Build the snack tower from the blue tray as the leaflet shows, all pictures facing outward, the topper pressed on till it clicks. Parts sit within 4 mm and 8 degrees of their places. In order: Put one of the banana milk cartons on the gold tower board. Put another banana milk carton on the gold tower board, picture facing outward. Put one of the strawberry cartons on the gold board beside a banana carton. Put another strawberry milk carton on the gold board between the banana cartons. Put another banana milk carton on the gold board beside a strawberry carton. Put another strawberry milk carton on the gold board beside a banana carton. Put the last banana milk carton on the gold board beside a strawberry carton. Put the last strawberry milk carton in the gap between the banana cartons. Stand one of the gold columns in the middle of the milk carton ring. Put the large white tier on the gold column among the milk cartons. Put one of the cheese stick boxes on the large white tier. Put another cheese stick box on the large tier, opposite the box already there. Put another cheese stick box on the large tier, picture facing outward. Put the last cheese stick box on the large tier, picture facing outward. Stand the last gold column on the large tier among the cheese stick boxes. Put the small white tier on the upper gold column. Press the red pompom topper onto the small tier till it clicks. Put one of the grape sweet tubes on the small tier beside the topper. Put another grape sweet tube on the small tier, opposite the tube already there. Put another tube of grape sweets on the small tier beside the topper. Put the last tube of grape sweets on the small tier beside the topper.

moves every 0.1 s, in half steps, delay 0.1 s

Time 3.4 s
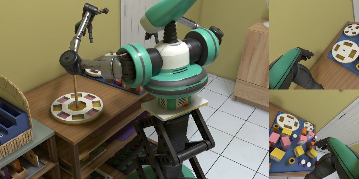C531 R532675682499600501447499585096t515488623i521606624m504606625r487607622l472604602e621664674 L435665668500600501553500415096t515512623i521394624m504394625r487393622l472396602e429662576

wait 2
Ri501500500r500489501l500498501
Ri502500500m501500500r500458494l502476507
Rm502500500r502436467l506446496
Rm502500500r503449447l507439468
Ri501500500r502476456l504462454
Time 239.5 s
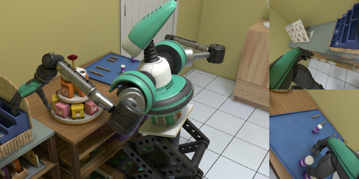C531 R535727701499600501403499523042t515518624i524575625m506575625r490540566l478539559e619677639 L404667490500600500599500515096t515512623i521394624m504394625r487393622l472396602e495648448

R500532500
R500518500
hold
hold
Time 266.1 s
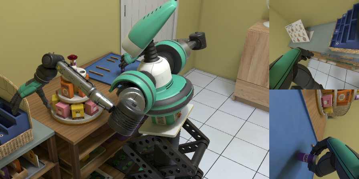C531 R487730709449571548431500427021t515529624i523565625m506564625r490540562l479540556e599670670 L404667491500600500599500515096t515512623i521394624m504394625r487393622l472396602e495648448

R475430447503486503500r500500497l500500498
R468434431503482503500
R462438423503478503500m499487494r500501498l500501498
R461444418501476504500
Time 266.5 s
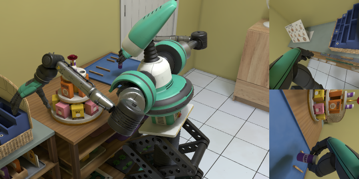C531 R483716698444570544439501421021t515528624i524564625m507564626r491540559l479539553e600669669 L404667490500600500599500515096t515512623i521394624m504394625r487393622l472396602e495648448

R460448417501476504500
R460450417501476504500t501525491r499501499l500501499
R458450415501476504500
R460452414501476504500
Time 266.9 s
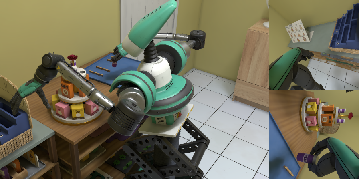C531 R474705681435568535453501412021t515528624i524564625m507564626r490541557l479541552e597668672 L404667490500600500599500515096t515512623i521394624m504394625r487393622l472396602e495648448

R460454414503476506500r500502499l500501499
R458456415501476507500
R458456415500476506500
R458456413500474506500
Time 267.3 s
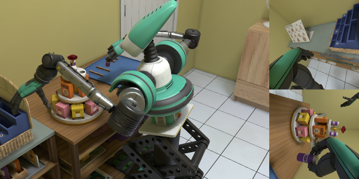C531 R466695663428565525468501405020t515529624i524564625m507564626r490543556l478542551e589669678 L404667490500600500599500515096t515512623i521394624m504394625r487393622l472396602e495648448

R460454414501474504500
R458454415501476504500
R458454415500476506500
R458454415500476506500e413492525
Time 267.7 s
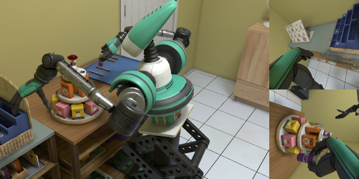C531 R457686645423563512485501401020t515529624i524564625m507564626r490543556l478542550e574670685 L404667490500600500599500515096t515512623i521394624m504394625r487393622l472396602e495648448

R460450417500476506500e410488519
R460448417500476506500e408484513
R458454415498476504500e404482506
R458460418500476506500
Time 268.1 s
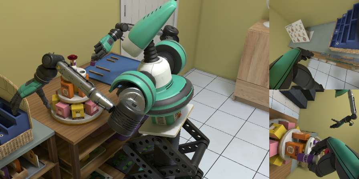C531 R449676626420560499502501400020t515529624i524564625m507564626r490543556l478542550e555668689 L404667490500600500599500515096t515512623i521394624m504394625r487393622l472396602e495648448

R462476423498478507500
R468494434497482506500
R480512456498488504500
R489522477500494503500
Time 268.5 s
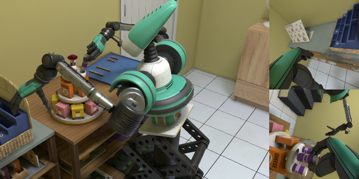C531 R441671610419558486518501402020t515529624i524564625m507564626r490543556l478542550e538666688 L404667490500600500599500515096t515512623i521394624m504394625r487393622l472396602e495648448

R497516491
hold
R500500500500498500500
R500500500
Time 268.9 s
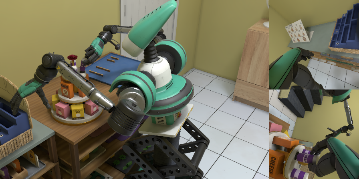C531 R440674607419557484520501402020t515529624i524564625m507564626r490543556l478542550e535667687 L404667490500600500599500515096t515512623i521394624m504394625r487393622l472396602e495648448

hold
R499500499501502499500
R493504496504502493500
R489508494506502489500
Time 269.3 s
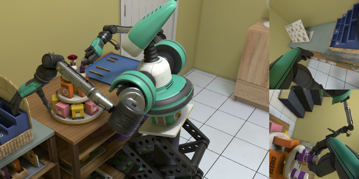C531 R440674607420557484521501402020t515529624i524564625m507564626r490543556l478542550e534667687 L404667490500600500599500515096t515512623i521394624m504394625r487393622l472396602e495648448

R492510497
R497506500
R504504502
R508502500
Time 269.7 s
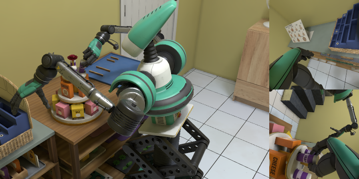C531 R438676606422561486520503402020t515529624i524564625m507564626r490543556l478542550e531666686 L404667490500600500599500515096t515512623i521394624m504394625r487393622l472396602e495648448

R508504500500500497500
R503504500502500493500
R493504498503500486500
R486506497505500479500e468478489
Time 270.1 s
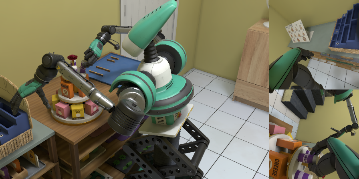C531 R439677606423562486520502402020t515529624i524564625m507564626r490543556l478542550e532666686 L404667490500600500599500515096t515512623i521394624m504394625r487393622l472396602e495648448

R482508495505502476500e462476486
R485508495505504479500
R492504497502502487500
hold
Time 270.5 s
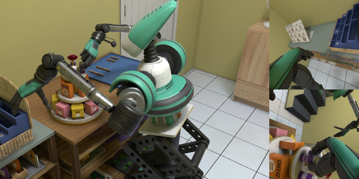C531 R436679605434574489519503402020t514529624i524564625m507564626r490543556l478542550e524662684 L404667490500600500599500515096t515512623i521394624m504394625r487393622l472396602e495648448

hold
hold
hold
R500502500
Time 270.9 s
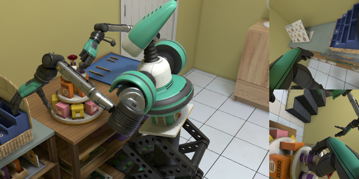C531 R436679605435575489519502402020t514529624i524564625m507564626r490543556l478542550e524662683 L404667490500600500599500515096t515512623i521394624m504394625r487393622l472396602e495648448

hold
hold
hold
Rt501516496i499493498m499491497
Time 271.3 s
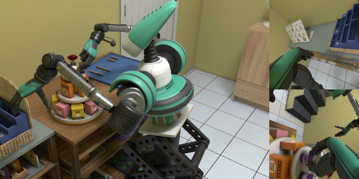C531 R436679605435575489519502402020t514529624i524564625m507564625r490543556l478542550e524662683 L404667490500600500599500515096t515512623i521394624m504394625r487393622l472396602e495648448

Rt500504499i500498499m500498499
Rt500499500i500501500m500501500
Rt500499500i500502500m500502500
Rt500499500i500502500m500502500
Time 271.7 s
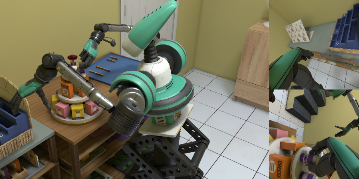C531 R436679605435575489519502402023t514527624i524565625m507565626r490543556l478542550e524662683 L404667490500600500599500515096t515512623i521394624m504394625r487393622l472396602e495648448

Rt500498500i500503500m500502500
Rt501495500i500505500m500506500r500499502l500499501
Rt501496500m500505500r500497503l501498505
Rr500498506l500498504
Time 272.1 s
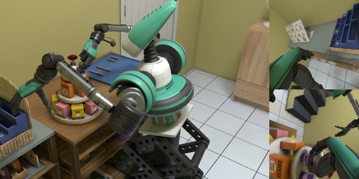C531 R436679605435576489519502402029t514524624i524569625m507568626r490543556l478542551e524662683 L404667490500600500599500515096t515512623i521394624m504394625r487393622l472396602e495648448

Rr500499504l501498506
R500492500t500499500i500502500m500502500
R501468501r500500502l501500504
R507446507500504500500t500499500r500500502l500500502
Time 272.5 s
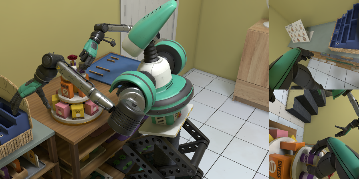C531 R436679605435575489519502402035t515522624i524572625m507572626r490541562l479539557e523662683 L404667490500600500599500515096t515512623i521394624m504394625r487393622l472396602e495648448

R523438522499510496500r500500502
R543452539500516492500r500500502l500500501
R561488553497522489500r500500502e570494519
R568524560496524487500r500500502e590508522
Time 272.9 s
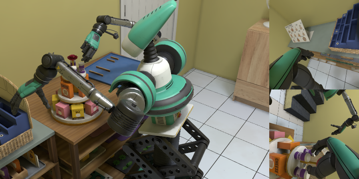C531 R441668610437577493513502401037t515521624i524573625m507574626r490540564l478539559e527658684 L404667490500600500599500515096t515512623i521394624m504394625r487393622l472396602e495648448

R569540564498526486500
R569540564498526486500
R568538563496526487500
R569536564495526486500
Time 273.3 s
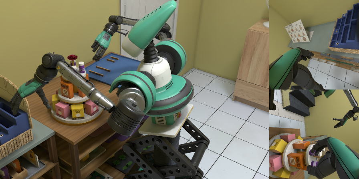C531 R455675623443582502495499400037t515521624i524573625m507574626r490540566l479539560e547662688 L404667491500600500599500515096t515512623i521394624m504394625r487393622l472396602e495648448

R569534564495526486500
R570534566493526487500
R570534566493526487500
R570532566493526487500
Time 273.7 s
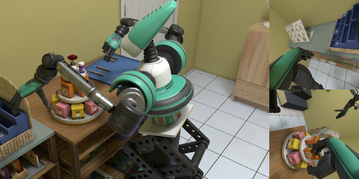C531 R469682637452587508476496403037t515521624i524573625m507574626r490540566l479539560e569667686 L404667490500600500599500515096t515512623i521394624m504394625r487393622l472396602e495648448

R569530564493528487500
R570530566490528487500
R570530566490526487500e583520448
R570530566490526490500e574522444
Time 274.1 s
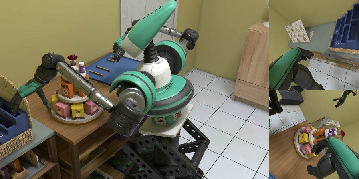C531 R484689651461591511457493410037t515521624i524573625m507574626r490540566l479539560e589670678 L404667490500600500599500515096t515512623i521394624m504394625r487393622l472396602e495648448

R569530567490526490500
R570532568490526490500
R570532568490528490500
R572532567489528491500
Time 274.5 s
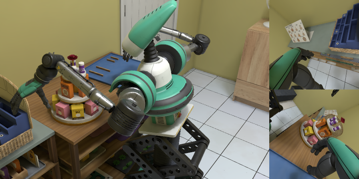C531 R499696665469595511441490420037t515521624i524573625m507574626r490540566l479539560e603674666 L404667490500600500599500515096t515512623i521394624m504394625r487393622l472396602e495648448

R570532566489526491500e534506451
R570532568489526491500e527508458
R570534568487526493500e522506462
R570534568489528494500e521502467
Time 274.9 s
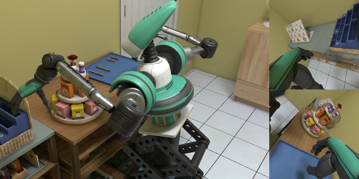C531 R513703679476597508426487434037t515521624i524573625m507574626r490540566l479539560e612676655 L404667490500600500599500515096t515512623i521394624m504394625r487393622l472396602e494649448

R570538566489526494500e515500475
R570538566487526495500
R570544566487526495500
R568542565489526497500
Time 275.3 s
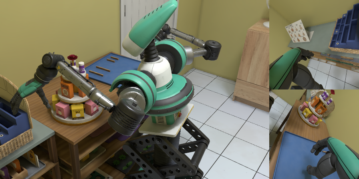C531 R526710691480598503416485448037t515521624i524573625m507574626r490540566l479539560e615676649 L404667490500600501599500515096t515512623i521394624m504394625r487393622l472396602e495647448

R562546560489524497500
R555546552490520498500
R541544538493516498500
R526536525496510498500
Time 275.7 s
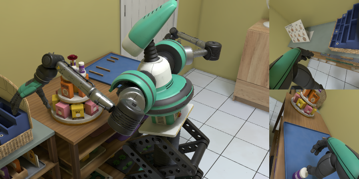C531 R541720705482598497407482467037t515521624i524573625m507574626r490540566l479539560e616676648 L404667490500600500599500515096t515512623i521394624m504394625r487393622l472396602e495648448

R511520512
hold
R500500500
hold
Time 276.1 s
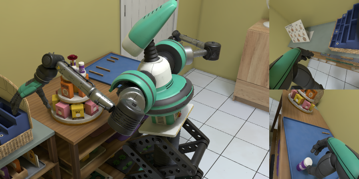C531 R544725708483598495406482471037t515521624i524573625m507574626r490540566l479539560e615677649 L404667490500600500599500515096t515512623i521394624m504394625r487393622l472396602e495648448

R500506500
R500524500
R501538501
R501542501
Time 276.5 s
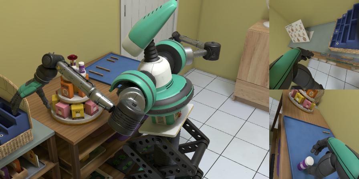C531 R544729708483598496406482471037t515521624i524573625m507574626r490540566l479539560e615677649 L404667490500600500599500515096t515512623i521394624m504394625r487393622l472396602e495647448

R500534500
R499518499
R500504500
R500500500
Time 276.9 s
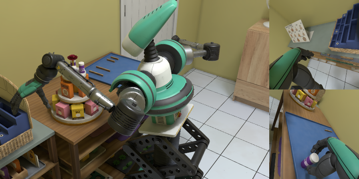C531 R544734708483598496406482471037t515521624i524573625m507574626r490540566l479539560e615678650 L404667490500600500599500515096t515512623i521394624m504394625r487393622l472396602e495648448

hold
Rt500504500i500496500m500495499
Rt500509500i500491500m500490499
Rt500502500i500499500m500498500
Rt501509498i499496499m500496499r500500499l500500499
Rt502517495i499492498m499492497r500500497l501500497
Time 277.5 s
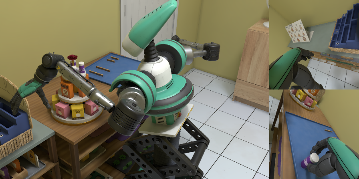C531 R544734708483598496406482471025t515526624i524567625m507567625r490540566l479539560e615678650 L404667490500600500599500515096t515512623i521394624m504394625r487393622l472396602e495648448

Rt503526491i498487496m499487495
Rt502523493i499488497r500500497
Rr500500497l501500497
R500492500
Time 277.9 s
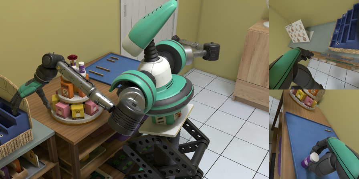C531 R544734708483598496406482471020t516530623i523566625m506565624r490540563l479539557e615678650 L404667490500600500599500515096t515512623i521394624m504394625r487393622l472396602e495648448

R500474500r500500497
R499452499t501522492r500500497l500500498
R493430496500498500500
R481418485500496500500e500492500
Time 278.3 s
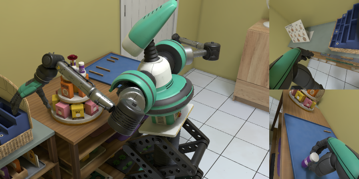C531 R544729708483598496406482471020t515530624i524566625m506566624r491540559l479539554e615677649 L404667491500600500599500515096t515512623i521394624m504394625r487393622l472396602e495648448

R460416469499492499500r499501498l500501499e497494506
R439422453496488498500
R426426446496484498500
R424432443497484500500t502522492r500501499l500501499
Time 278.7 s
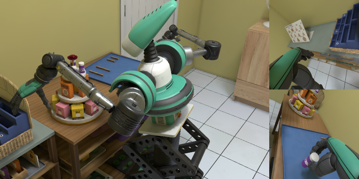C531 R537713702484598494407483467020t515530624i524566625m506566624r490541557l479540552e615675650 L404667490500600500599500515096t515512623i521394624m504394625r487393622l472396602e495648448

R422436441497484500500
R421440440494484500500
R420444438496484498500i498489497m500490497r500502499l500501499
R417446438497484500500
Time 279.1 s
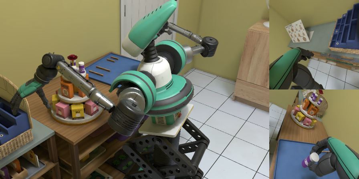C531 R523701692485599491411483458020t515530624i524565625m506566624r490541557l478541551e611673657 L404667490500600500599500515096t515512623i521394624m504394625r487393622l472396602e495648448

R417446438497482500500
R418448437496482498500
R417450436496482498500
R417452436497484500500
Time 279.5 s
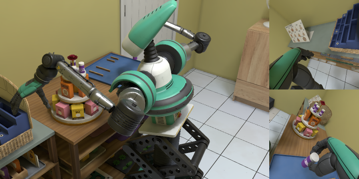C531 R505688677489598487417483446020t515531624i524566625m506566625r490543556l478542551e601670668 L404667490500600500599500515096t515512623i521394624m504394625r487393622l472396602e495648448

R415452437497484500500
R415452437496484498500
R415452437496482498500
R415452437497482500500
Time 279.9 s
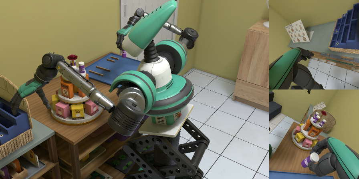C531 R487678663492598483424483437020t515531624i524566625m506566625r490543556l478542551e583669681 L404667490500600500599500515096t515512623i521394624m504394625r487393622l472396602e495648448

R415452434497484500500
R415452434497484500500e385478524
R415452434497484500500e384470511
R415450437499484499500
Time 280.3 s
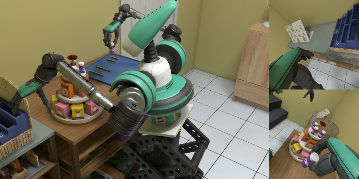C531 R470668649496598481433483428020t515531624i524566625m506566625r490543556l478542551e559666688 L404667491500600500599500515096t515512623i521394624m504394625r487393622l472396602e495648448

R417450436497482497500
R417452436497482497500
R417450436497484500500e388464466
R417448436497484500500e389458453
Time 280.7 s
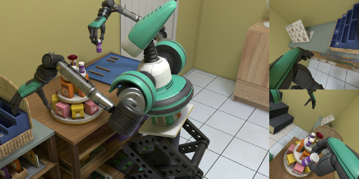C531 R453658636501598479442483420020t515531624i524565625m506566625r490543556l478542551e533659686 L404667490500600500599500515096t515512623i521394624m504394625r487393622l472396602e495648448

R418448437499484499500e395458442
R418448437499484499500e394456429
R417444438499484499500e402454411
R420450438499484499500e408452397
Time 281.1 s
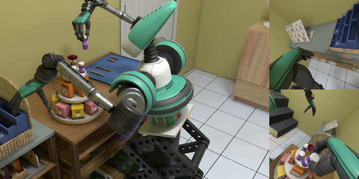C531 R436648623505597478451483414020t515531624i524565625m506566625r490543556l478542551e511650674 L404667491500600500599500515096t515512623i521394624m504394625r487393622l472396602e494648448

R425472441500486500500e419464395
R428488447500486500500e428472384
R435508454499488499500e439482384
R446524460499490499500
